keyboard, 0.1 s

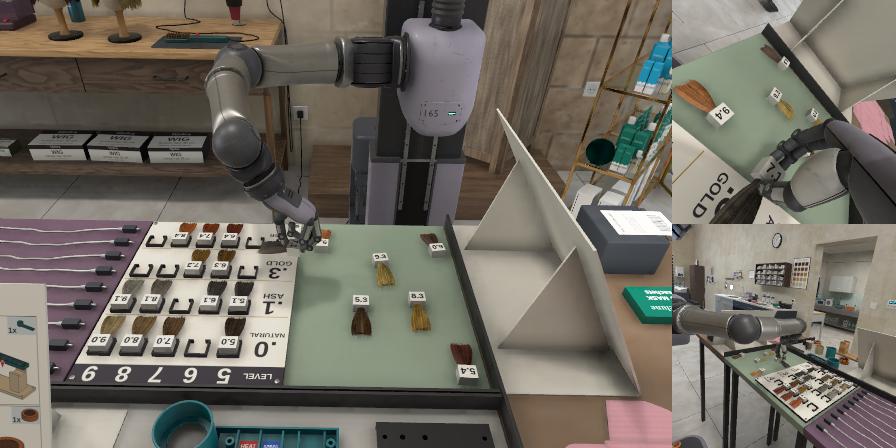R -62 497 645, -10 99 2, 99 10 -12, 19, tips 13 23 105, 20 54 105, 6 54 105, -8 35 49. Base. Camera 1433, 1 58 82, 100 -1 0

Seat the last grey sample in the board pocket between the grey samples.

> a16 s11 e8 x15
